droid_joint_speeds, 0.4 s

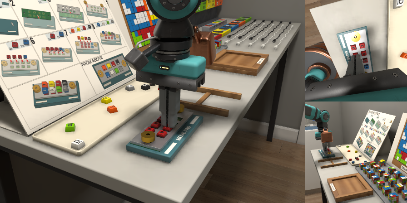R joints -56 4 109 -1 68 120, 406 503 40, 1 0 -100, 90 44 1, 3. Camera 20 819 293, 74 -54 -40, -59 -81 -1

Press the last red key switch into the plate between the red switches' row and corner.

[0.00, 0.00, -0.01, 0.00, 0.01, 0.00, 0.91]
